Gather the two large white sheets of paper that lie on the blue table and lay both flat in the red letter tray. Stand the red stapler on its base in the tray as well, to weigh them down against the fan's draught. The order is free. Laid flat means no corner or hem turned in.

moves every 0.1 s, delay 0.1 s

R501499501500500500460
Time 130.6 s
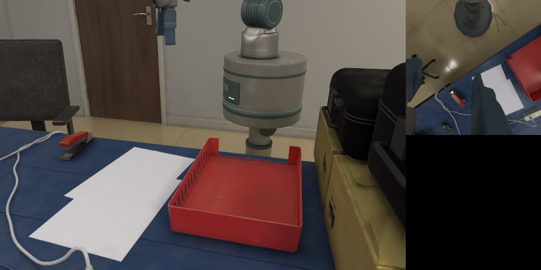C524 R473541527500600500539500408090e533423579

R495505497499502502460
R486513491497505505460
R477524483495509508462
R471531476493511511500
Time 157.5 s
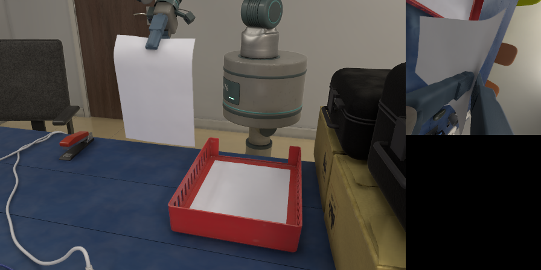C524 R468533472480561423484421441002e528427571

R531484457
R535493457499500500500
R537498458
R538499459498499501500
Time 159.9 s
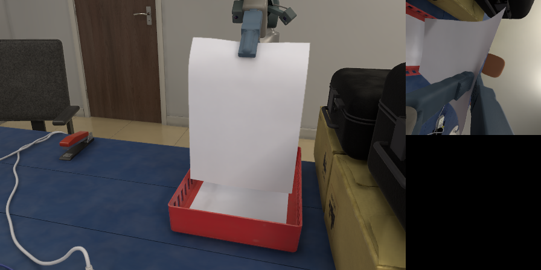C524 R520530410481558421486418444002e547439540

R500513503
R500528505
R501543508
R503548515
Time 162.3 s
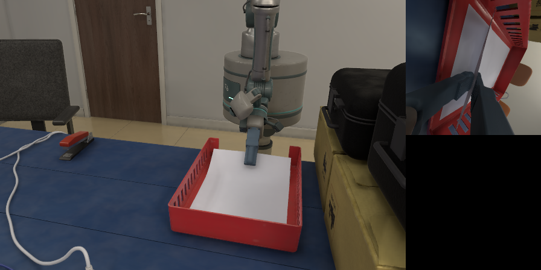C524 R533615461482564425485423438002e545478509

R500499501500500500513
hold
hold
hold
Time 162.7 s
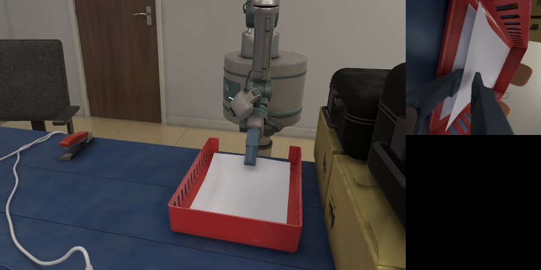C524 R533615461482564426485423438015e545478509

R501498503
R502496507
R503494513
R505491519
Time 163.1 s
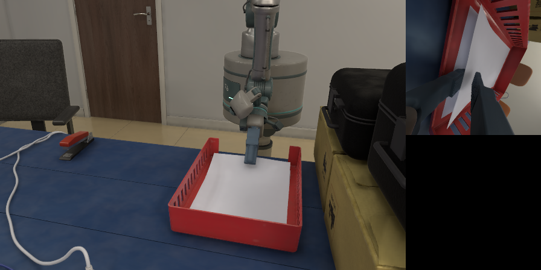C524 R533614463482564426485423438015e545477509

R506487523
R505483519
R504483513
R502489507
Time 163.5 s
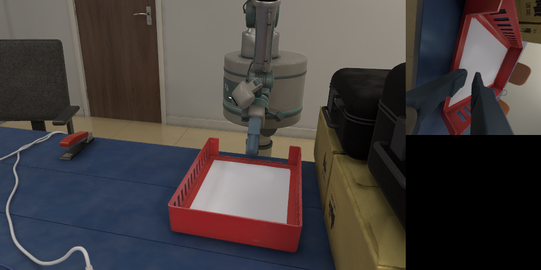C524 R535608471482564426485423438015e546472512

hold
hold
hold
R498486496499499501540
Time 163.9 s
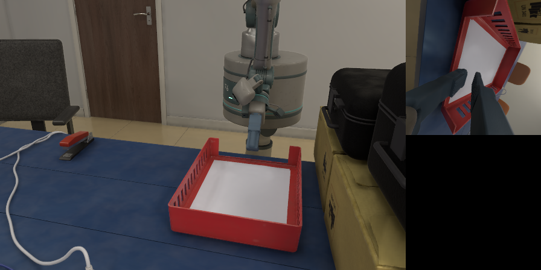C524 R535607471482564426485423438015e546471512

R494472490498497501540
R485463482497494503540
R476462476496491505540
R468464472495489507518
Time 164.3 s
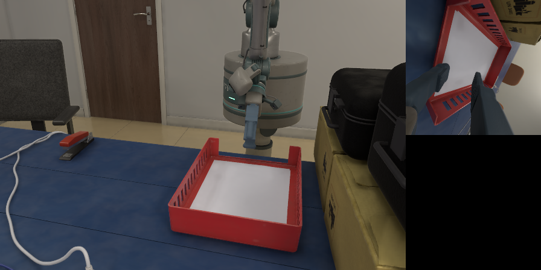C524 R529595464485561422493421440064e540461520

R462467473495488509500
R457472478495487511500
R453475482495487513500
R450478488496488514500
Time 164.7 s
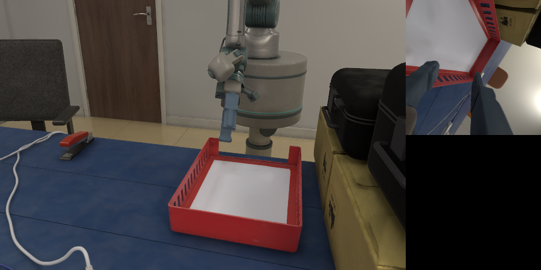C524 R512583454491553416516417446067e526456528

R449480492497489514500
R449483498497489515500
R448485502498489515500
R447489506499490516500
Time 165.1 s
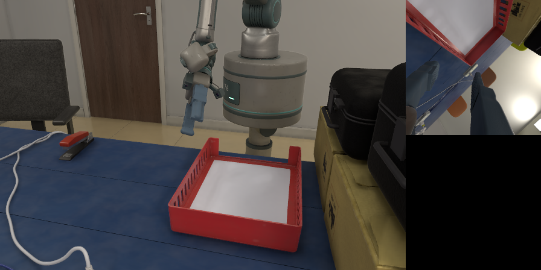C524 R490576451495549413542422454067e513456536

R446491510499491516500
R447493514500491516500
R447494518501491516500
R448496522501492516500
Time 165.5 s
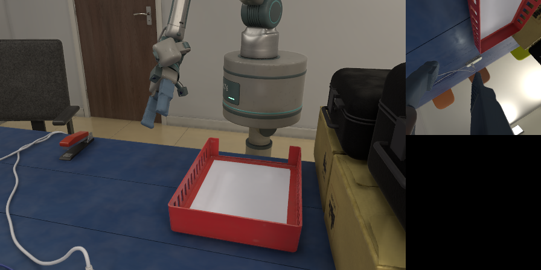C524 R467573456495548412565435461067e501458544

R449499525502492516500
R451502527503493516500
R452503529504493516500
R453504531504493515500
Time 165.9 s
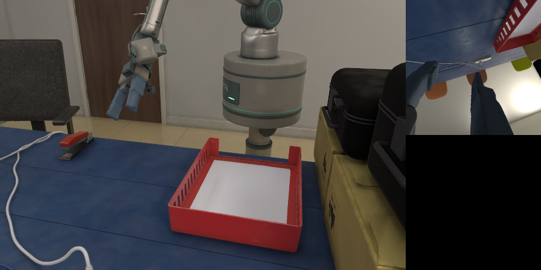C524 R446575467494550413582453467067e490461552

R455506534504493514500
R457509536505494514500
R458510537505494514500
R460512538506494513500
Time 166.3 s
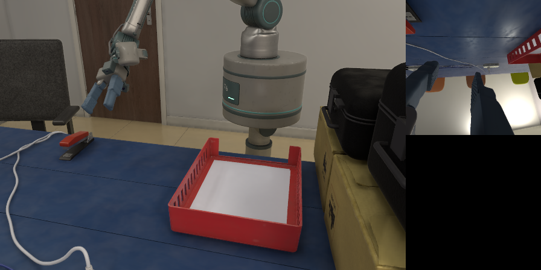C524 R427578481492554416593473474067e481466561

R462515539506494512500
R465519539506495512500
R467522539506495511500
R473526533506496509500
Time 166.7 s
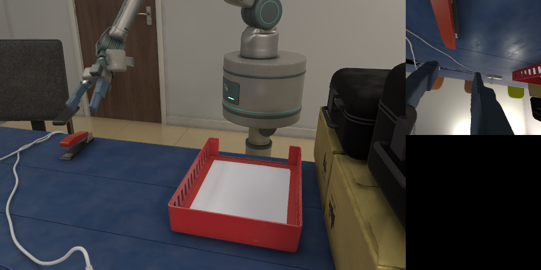C524 R411587497490559420598491481067e473473569

R479528526505497507500
R489524515503498505500
R496518507502499503500
R500509501
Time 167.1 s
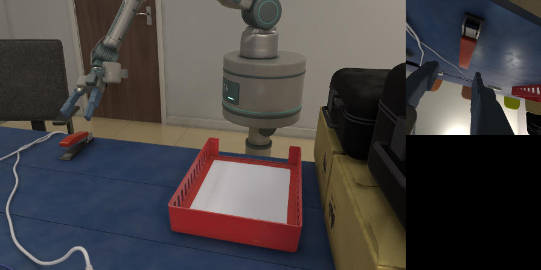C524 R405597505488562422599500484067e468481572

R501503500
hold
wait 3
R502498499
hold
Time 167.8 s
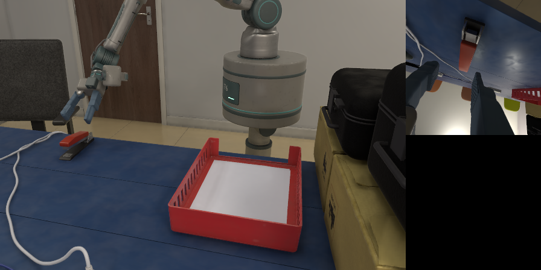C524 R405598504488562423599500484067e468482572

hold
hold
R499510493
R497522486
R495530482500501500500
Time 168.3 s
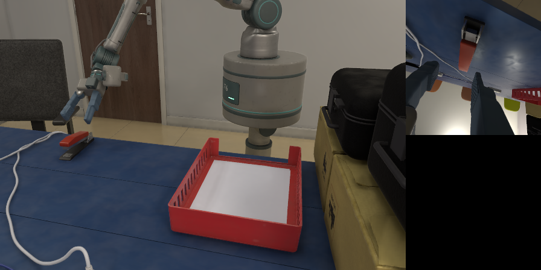C524 R404601502488562423599500484067e467486570

R494529483
R494524486
R495517491
R497508496
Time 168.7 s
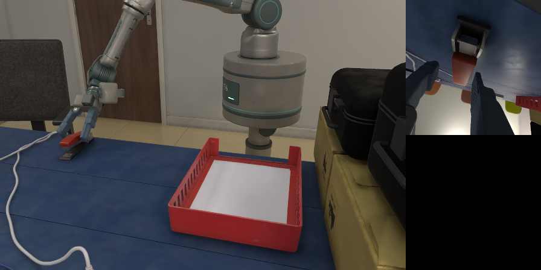C524 R401613496488563423599500484067e465498566

hold
R501499501
R501499501
hold
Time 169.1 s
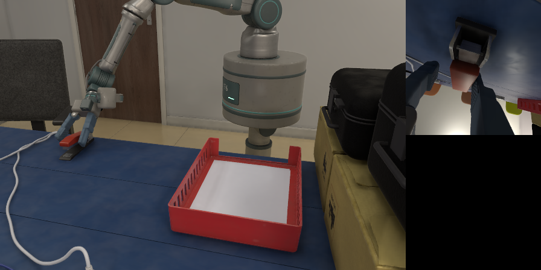C524 R401614495487562423599500483067e465499566

hold
R501499500500500500460
R501498500500500500460
R501498500500500500460
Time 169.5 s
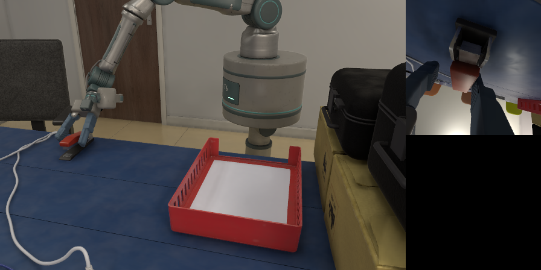C524 R401614495487562423599500483058e464499566

R501498501500500501460
R502499501500500501467
hold
hold
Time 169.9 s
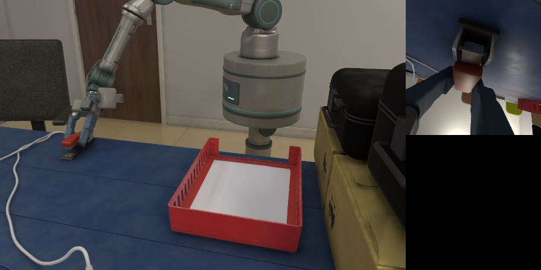C524 R401614495487562423599500483030e465498566

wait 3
R504486499
R507472497
R513456493500500500500
R521452491
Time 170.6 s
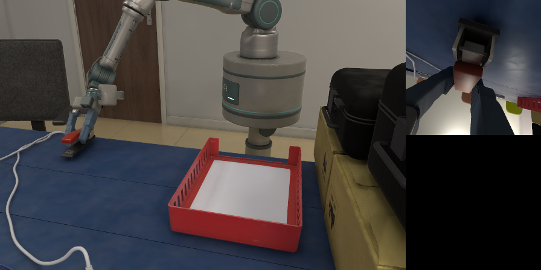C524 R403607494487562423599500483030e467489565

R530457486
R539467481500501500500
R546480477
R549489476
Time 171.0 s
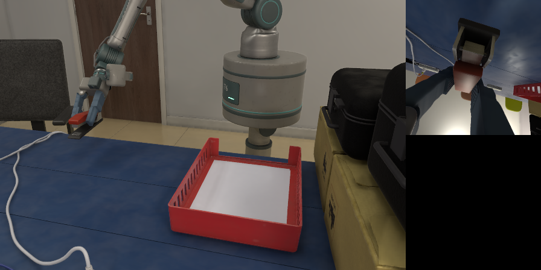C524 R416592488485562423598500481030e477472561

R550494476499500500500
R550495476499501500500
R551496476
R551495476
